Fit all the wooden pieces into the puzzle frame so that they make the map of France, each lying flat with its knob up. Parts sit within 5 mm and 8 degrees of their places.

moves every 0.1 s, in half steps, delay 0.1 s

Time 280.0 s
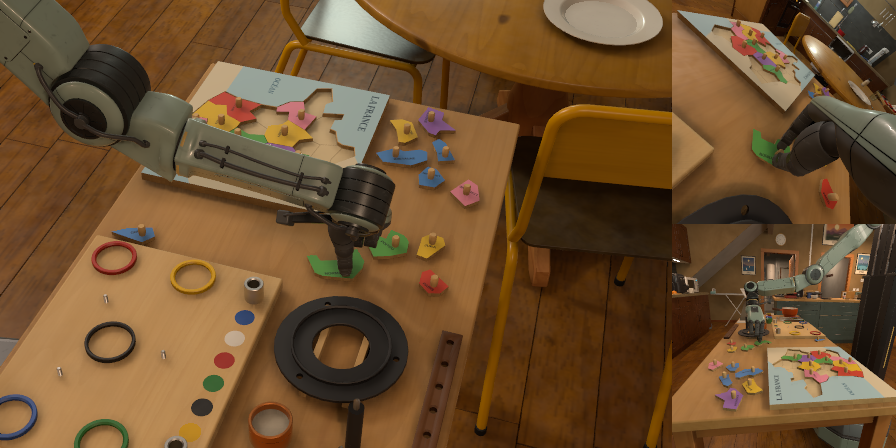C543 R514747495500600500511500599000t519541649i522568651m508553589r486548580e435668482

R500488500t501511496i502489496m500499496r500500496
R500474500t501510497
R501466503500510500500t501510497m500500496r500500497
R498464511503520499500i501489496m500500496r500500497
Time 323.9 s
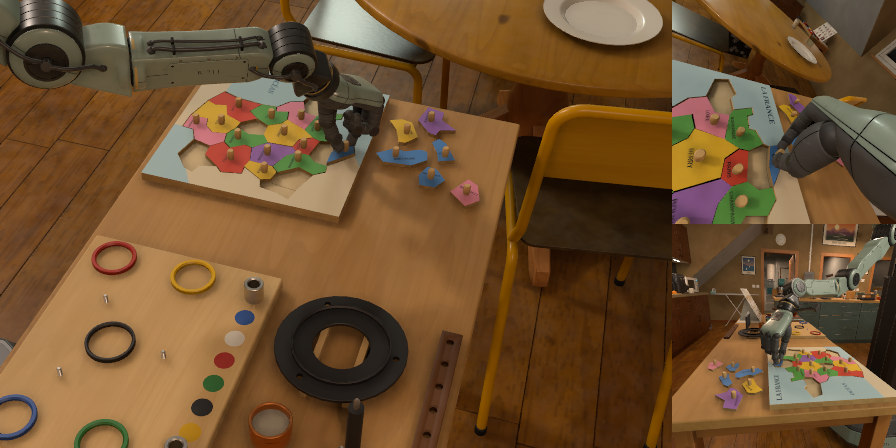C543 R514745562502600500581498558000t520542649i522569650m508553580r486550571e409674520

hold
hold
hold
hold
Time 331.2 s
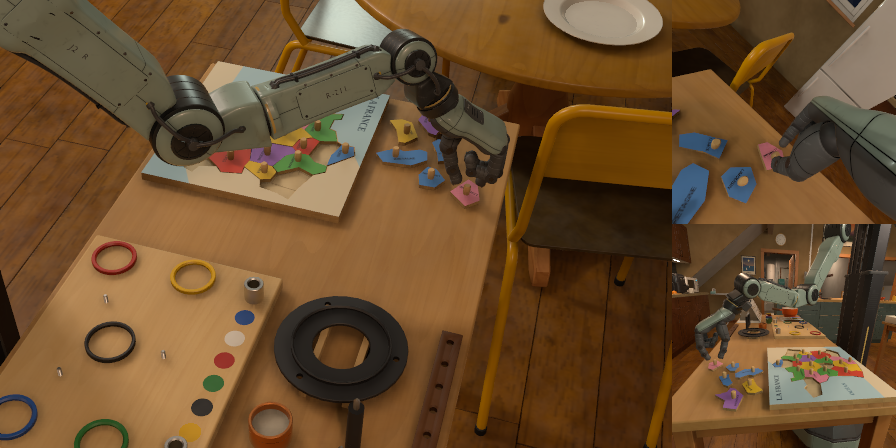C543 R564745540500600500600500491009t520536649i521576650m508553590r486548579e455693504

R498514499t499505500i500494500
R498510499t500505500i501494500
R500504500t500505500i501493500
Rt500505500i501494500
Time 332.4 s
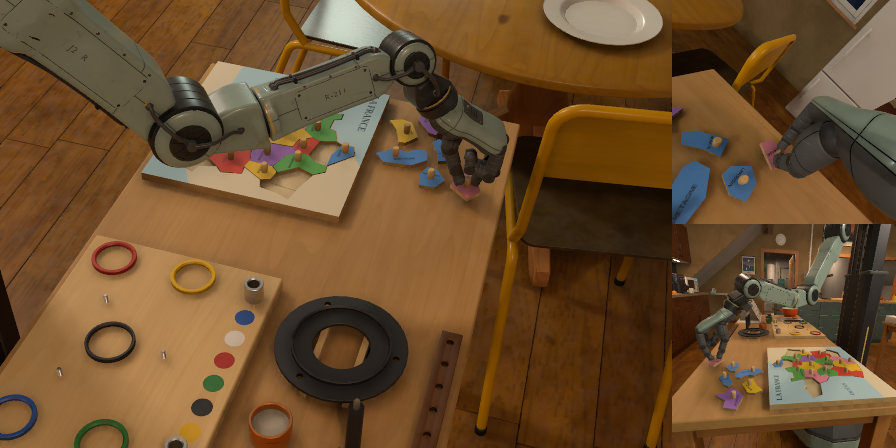C543 R563742540500600500600500497000t519542648i522568650m508552583r486548574e453695503

R438472503501448498500
R419486505501440498500t502510497m500500496r500501497
R411494505501434498500
R406500506502430501500m500501497r500501497
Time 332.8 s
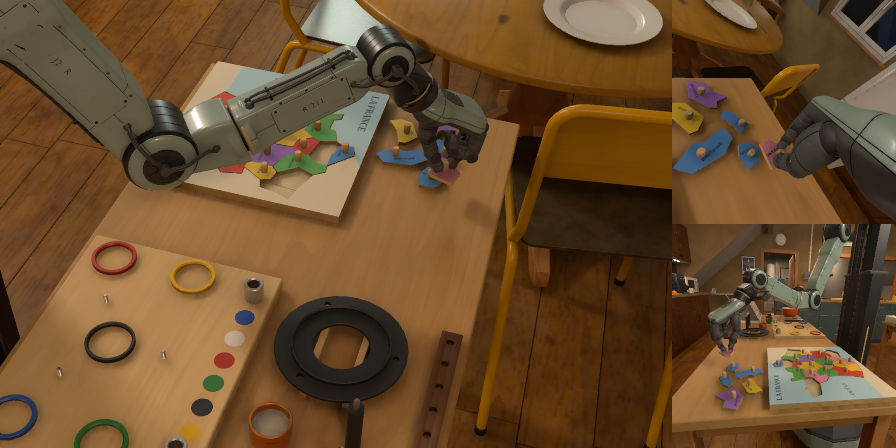C543 R549736541503600500593497537000t519542648i522568650m508552579r486550570e441703495

R403502507501428503500
R400502504501426503500
R397502505501424503500m500501499r500501499
R396502507502424504500
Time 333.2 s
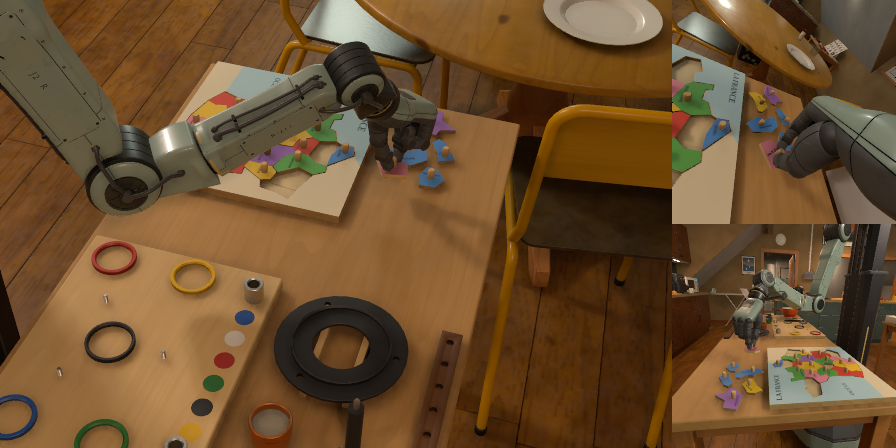C543 R527736542503600501559497581000t519542648i522568650m508553577r486550568e432707490

R396502507501424506500
R403502507500428504500
R410504506500434504500
R423506505500442504500
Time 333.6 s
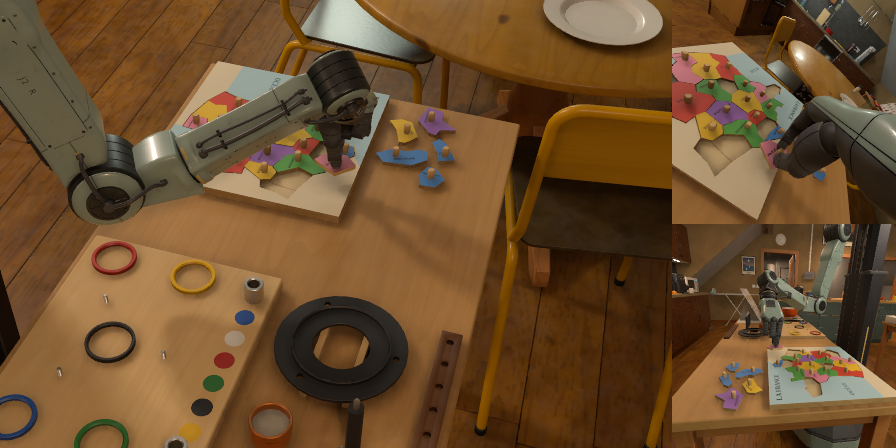C543 R505736544501600502507497600000t519542648i522568650m508554576r486551567e429708489

R438510503501454503500
R460518503501466503500
R477524502500478504500
R490520501498488503500
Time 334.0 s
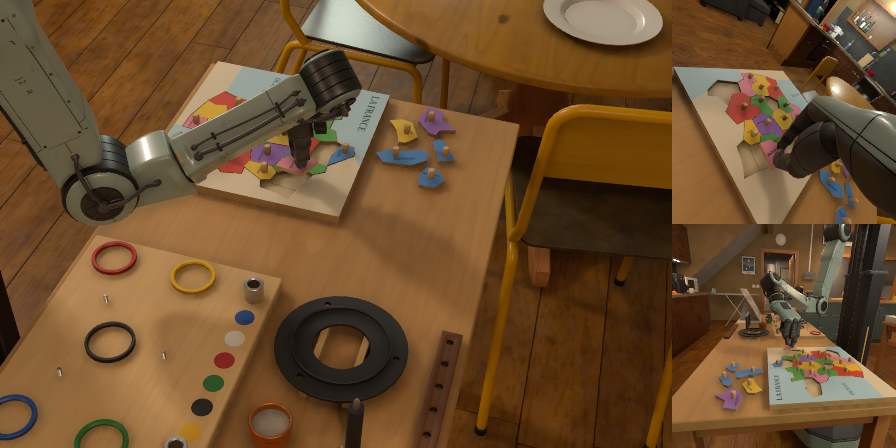C543 R493739544500600503475497597000t519542648i522568650m508554576r486551567e428708490

R498514499
R500508500t503510497
R500502500
hold
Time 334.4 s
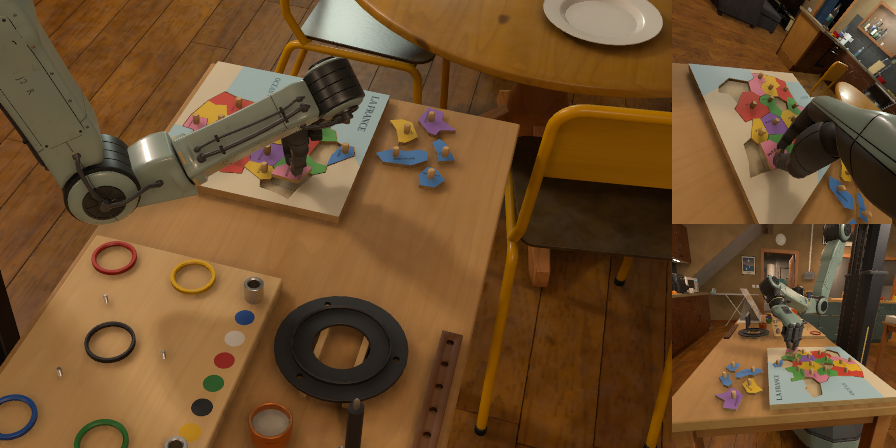C543 R492742544499600502472498596000t520542648i522568650m508554576r486551567e428708490

hold
hold
R502504501501506498500
R501508503503510499500
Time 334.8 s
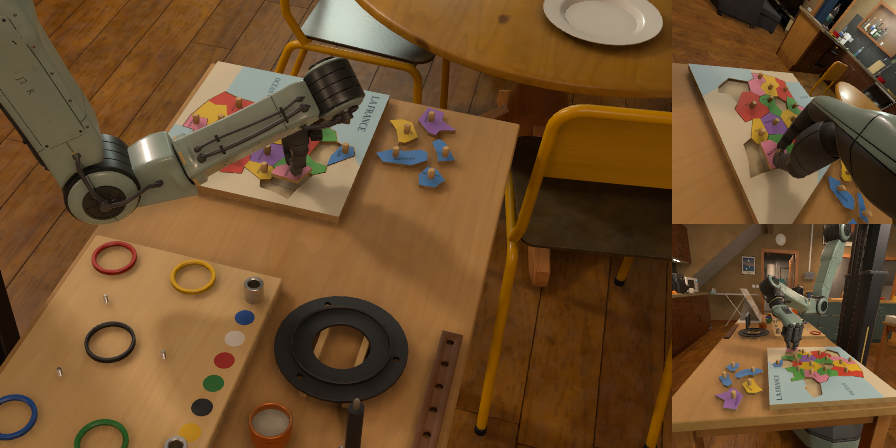C543 R493742544499600502474498597000t520542648i522568650m508554576r486551567e427709490

R499510502
R500510500
R500510500
R500510500
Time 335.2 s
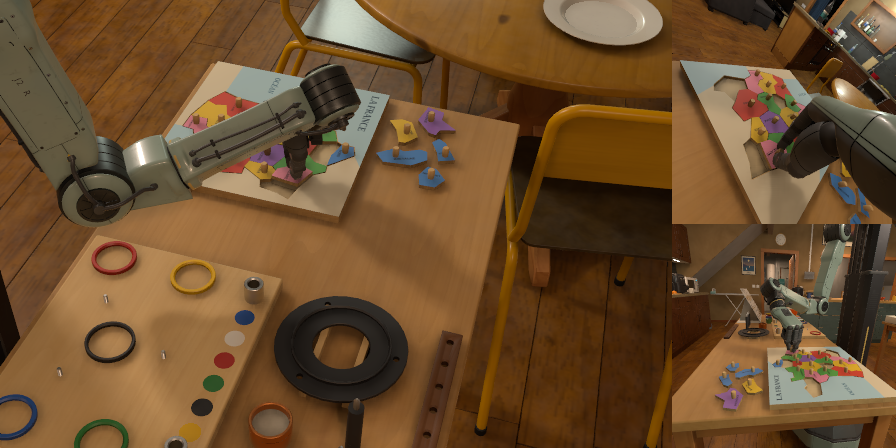C543 R493745545499600503476497597000t520542648i522568650m508554576r486551567e426709489

R500508500
R500506500
R500504500
hold
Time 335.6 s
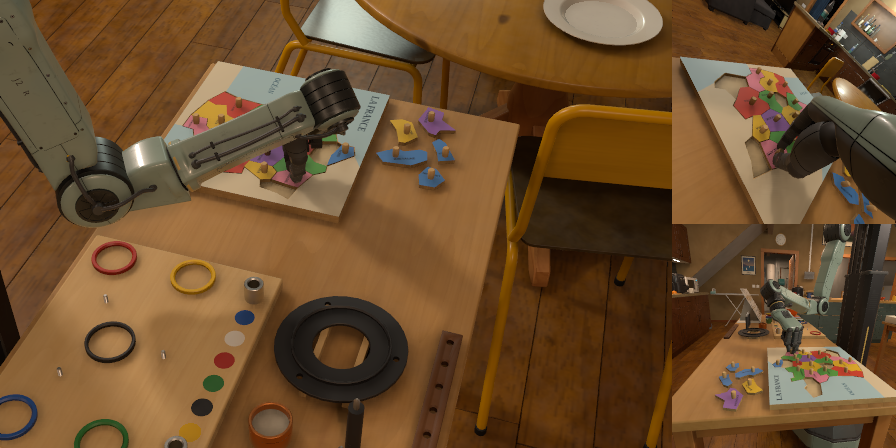C543 R493746545499600503476497597000t520542648i522568650m508554576r486551567e426709489

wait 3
Rt501505499i500495499
R500500500498498499500t500501500i500499500
Rt500499500i500501500
hold
Rt500499500
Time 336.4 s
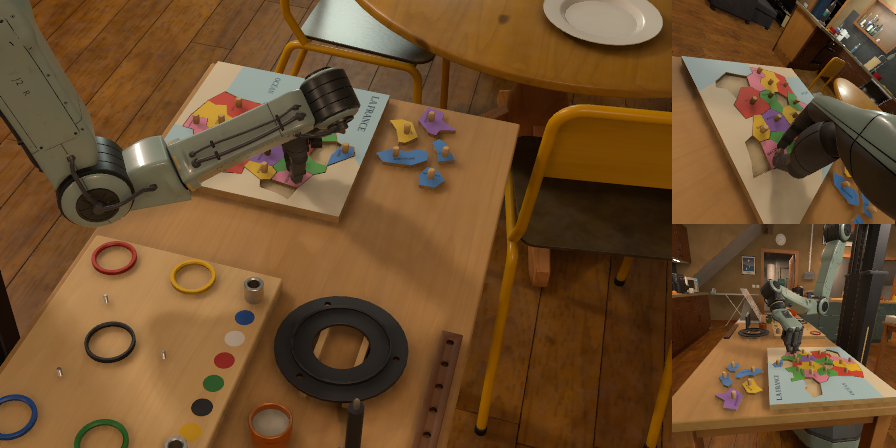C543 R493746545500600502476498597002t520540649i522570651m508554576r486551567e426709489

Rt500499500i500501500
Rt500495500i499505500m500500501r500500501
Rt500494500i499508499m500501504r500498506
Rt500496500i499505499m500498508r500497508
Rt500499500m500496507r500498508
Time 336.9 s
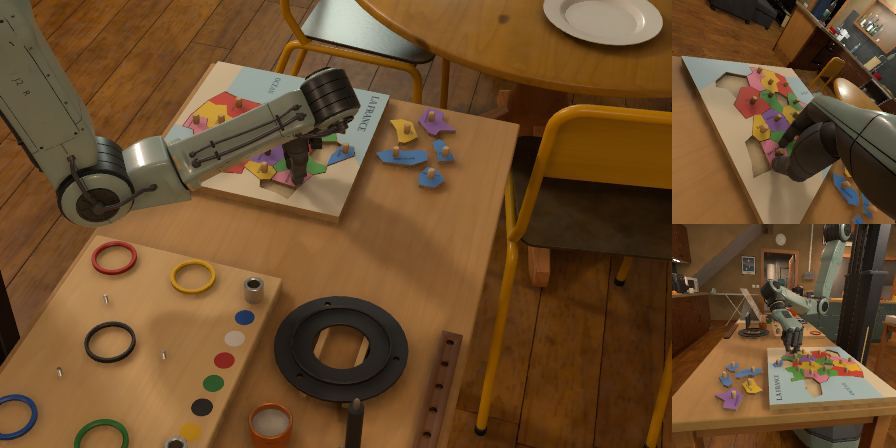C543 R493746545500600502476498597011t519535649i521576650m508554581r486549573e426709489

R500496500t500501500m500499507r500499506
R500484500m500501506r500500504
R506472502t500501500
R517462506500506500500r500500501
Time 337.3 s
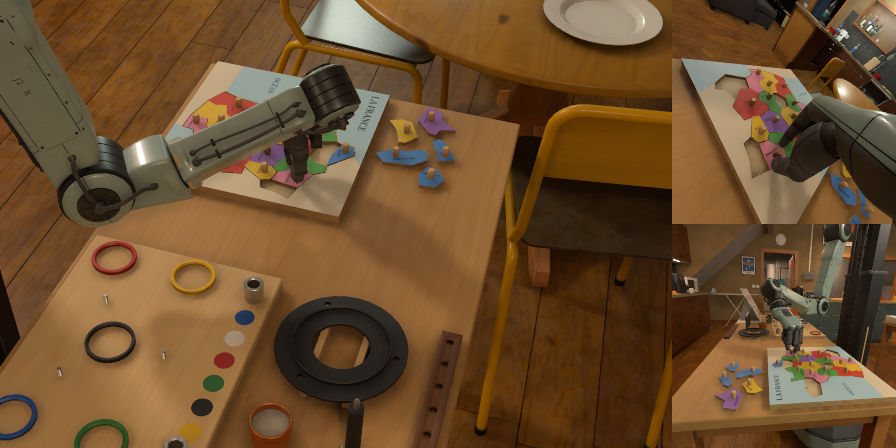C543 R493743545500600503476498597009t519536649i521576650m508553589r486548579e427709489

R537460517497512501500
R566472531497516501500
R588488540497518501500
R599496542497520501500
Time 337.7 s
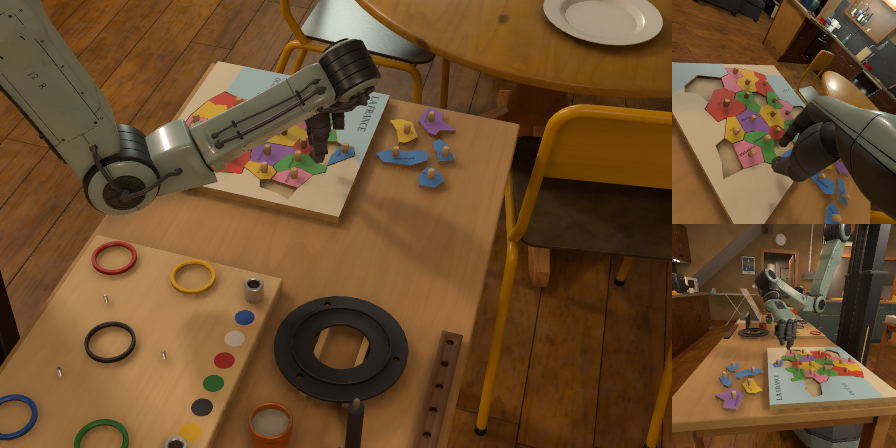C543 R507737551499600501487499599009t519536649i521576650m508553589r486548579e438704494

R602498542498522499500
R594500539499520497500
R583502534502518497500
R570508528502516497500
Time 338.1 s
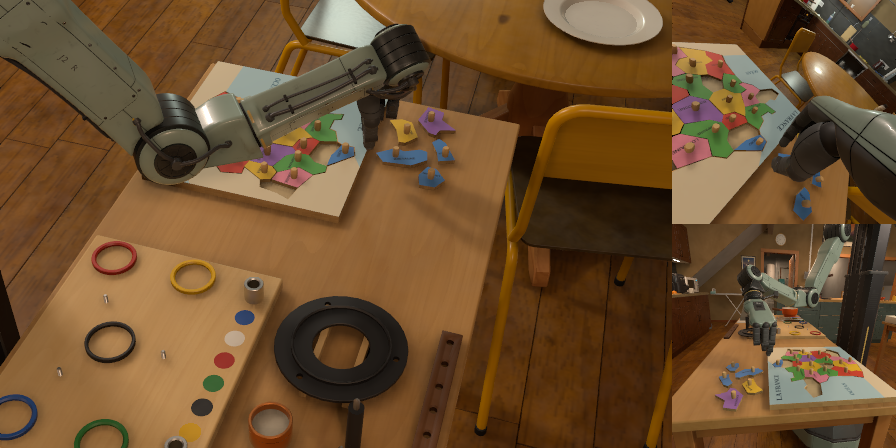C543 R527737560499600500502500600009t519536649i521576650m508553589r486548579e453695500

R553514522499512497500
R534520514499508497500
R516522508501506498500
R504520500
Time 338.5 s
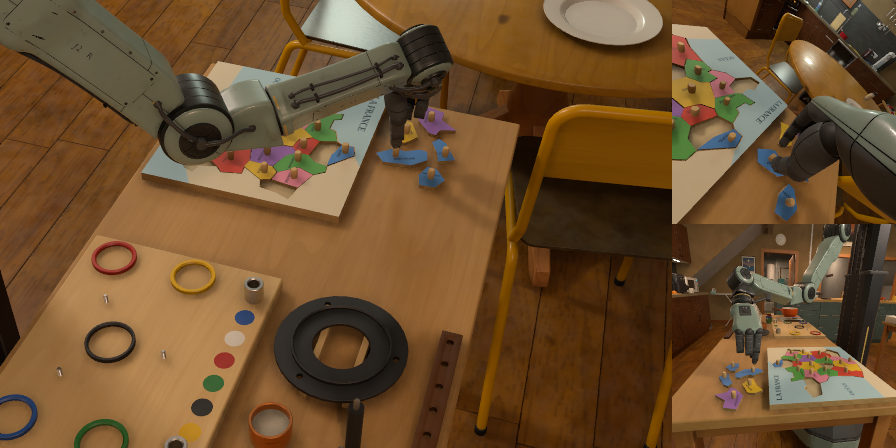C543 R536740563499600500509500600009t519536649i521576650m508553589r486548579e458691503

R500512500
R500506500
hold
hold
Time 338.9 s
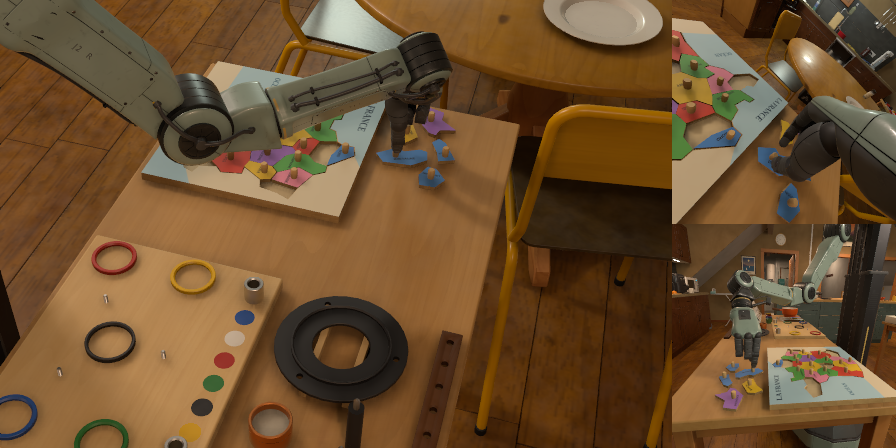C543 R536742563500600500509500600009t519536649i521576650m508553589r486548579e458691502

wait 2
R498508499
R498518499
R500522500
R500520500t500501500
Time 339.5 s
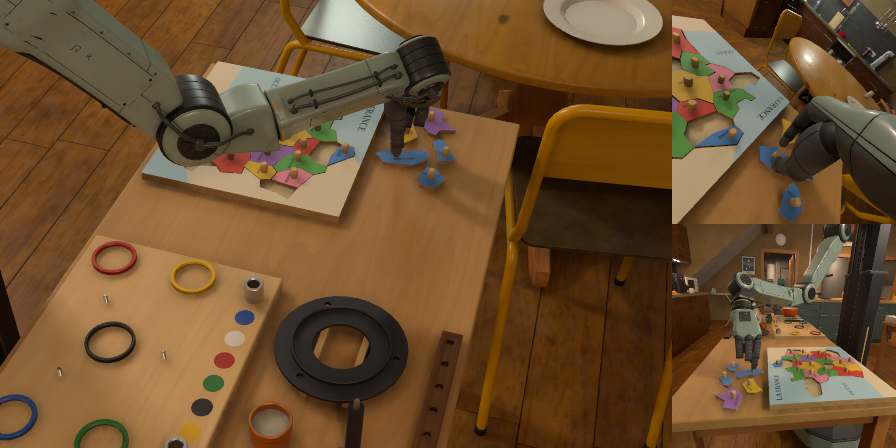C543 R536745563500600500509500600009t519536649i521576650m508553589r486548579e458692502

R500514500t500505500i500496500
R500508500
R500504500t500504500i500496500
Rt500504500i500496500
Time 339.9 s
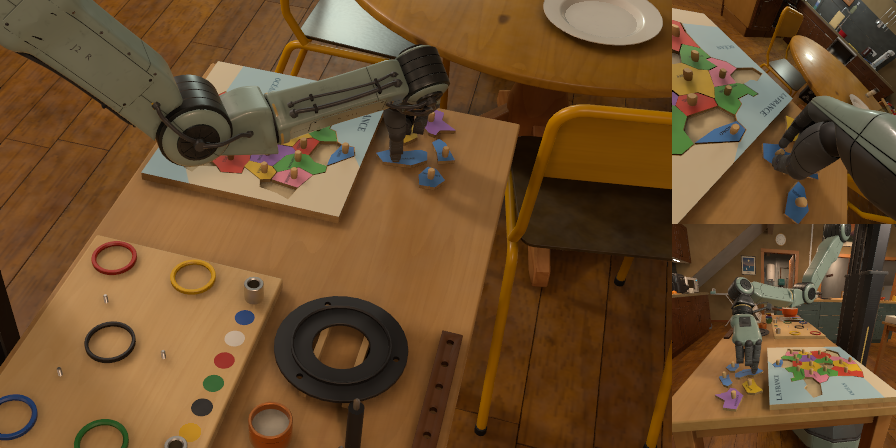C543 R536748563500600500509500600003t520541649i521573650m508553589r486548579e458692502

Rt500504500
Rt500504500i501496500
R500498500t500502499i500497499
R500488500t500506498i501494498m500499497r500501498
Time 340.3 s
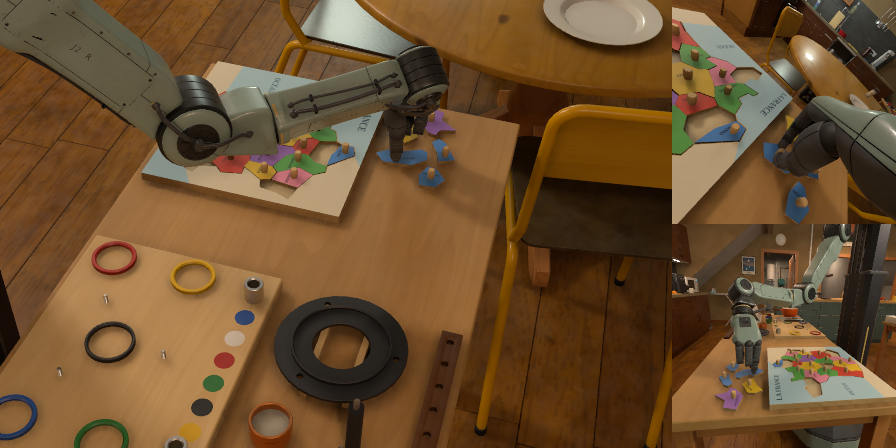C543 R536748563500600500509500600000t520543649i521571651m508553589r486548579e458692502

R500476500500502500500t501510497i502491497m500500496r500500496
R499468502501514498500m500500496
R494466506501526498500t501510497i501490497m500500496r500500497
R485466516501538498500m500500496r500500497
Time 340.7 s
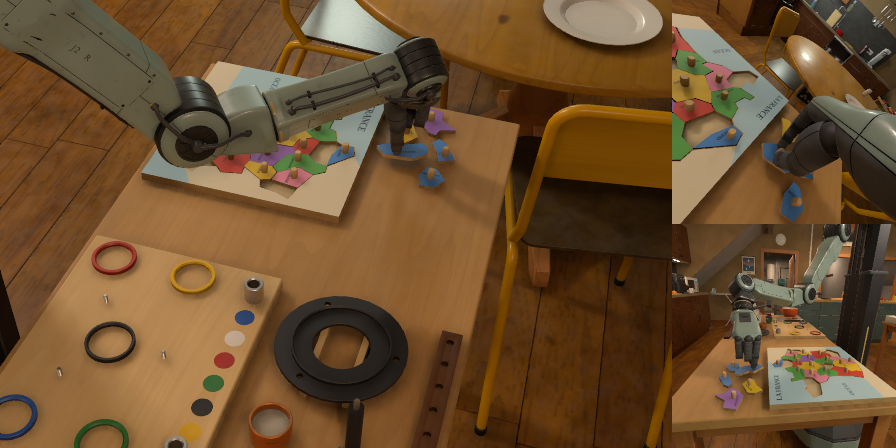C543 R536742564500600500517499599000t520544649i522570650m508553585r486548575e454694502

R475472527501548498500m500500496r500501497
R468482534501552498500m500500496r500501497
R466490538501554498500m500500496r500501497
R467496540501554498500
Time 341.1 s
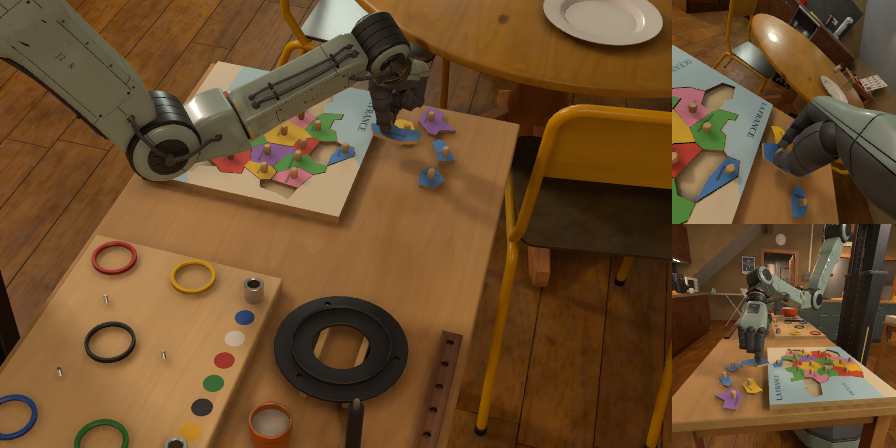C543 R530737570502600501551498586000t519544649i521570650m508553580r486549572e442701503

R467498540501552498500m500501497r500501497
R465500539501552498500
R465500539498552499500
R468500539498552499500r500501499
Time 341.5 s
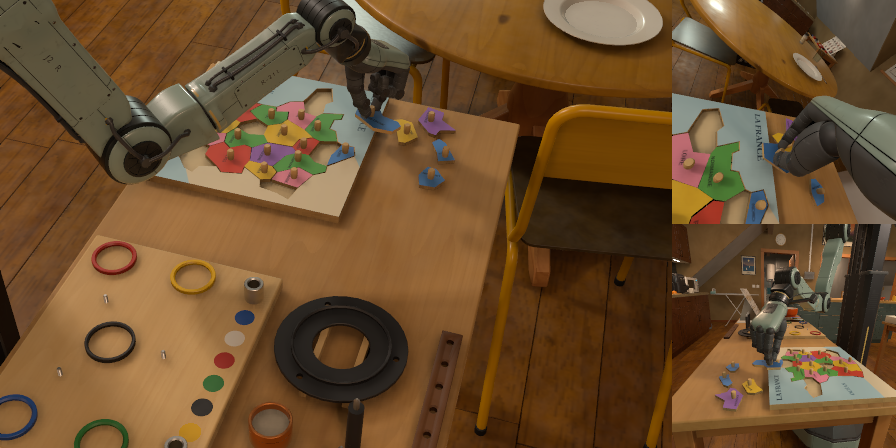C543 R523736578503600501578497562000t519544649i521570650m508554576r486550568e434703506

R469500542498552499500
R467500540500554500500
R464500541500556500500
R463500543497556501500
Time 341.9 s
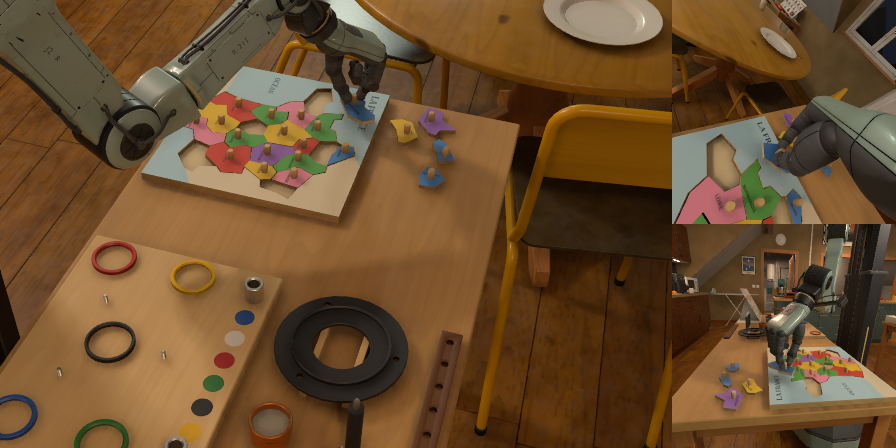C543 R516736586503600499597497526000t519544649i521570650m508554576r486551568e430703513

R464500546497558501500
R466504545499556502500
R470506540499552502500
R475508531497546501500
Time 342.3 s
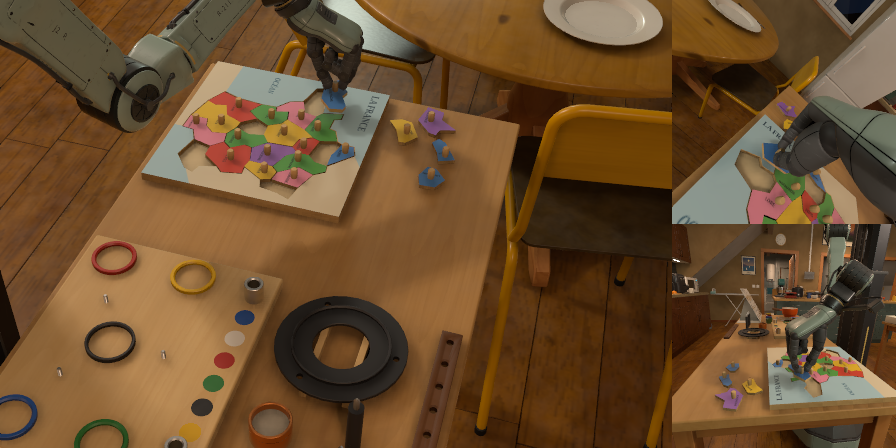C543 R507737597502600497597497477000t519544648i521570650m508554576r486551568e430694531

R479510525497536501500
R486512515500526500500
R494514506500516500500
R497516501499508502500
